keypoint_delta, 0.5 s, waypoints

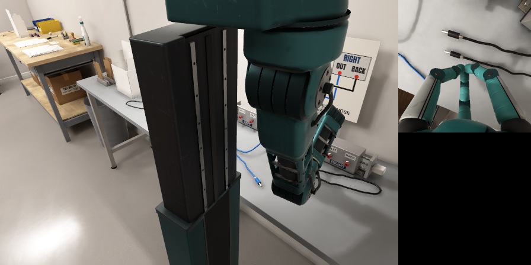R 306 649 770, -3 99 13, 66 12 -75, 0, tips 0 -8 153, 7 4 153, -7 4 153. Base. Camera 1575, -4 55 83, 100 7 0

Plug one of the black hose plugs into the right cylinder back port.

R482464482476495528524504474t500481500i517509500m483509500 B500500500
